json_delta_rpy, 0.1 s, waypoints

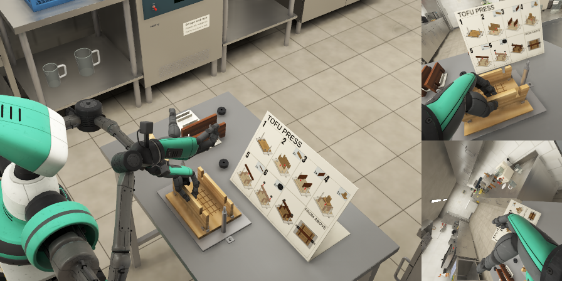R 444 -256 545, 74 67 -4, 64 -72 -26, 96, tips 15 -12 123, 21 106 124, 4 106 125, -13 107 122, -28 104 102. L 489 -148 99, 2 -44 -90, -100 -4 -1, 7, tips 15 -36 124, 23 -58 126, 6 -58 125, -10 -43 56, -22 -42 51. Base. Camera -52 -1056 1409, 40 59 -70, 83 -56 1

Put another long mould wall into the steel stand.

{"right": {"position": {"x": -0.5, "y": 0.7, "z": 0.6}}, "left": {"position": {"x": 0.0, "y": 0.0, "z": -8.0}, "rotation": {"roll": -0.1, "pitch": 0.0, "yaw": 0.0}, "grip": 0.00, "thumb": {"thumb_x": 2.0, "thumb_y": -16.7, "thumb_z": -6.0}, "index": {"index_x": -1.1, "index_y": 9.9, "index_z": -4.2}, "middle": {"middle_x": -0.3, "middle_y": 7.8, "middle_z": -3.7}, "ring": {"ring_x": -0.5, "ring_y": 0.5, "ring_z": 0.6}, "little": {"little_x": 0.6, "little_y": 0.6, "little_z": 0.3}}, "base": {"forward": -0.4, "left": -0.1, "turn_left": 0.0}}
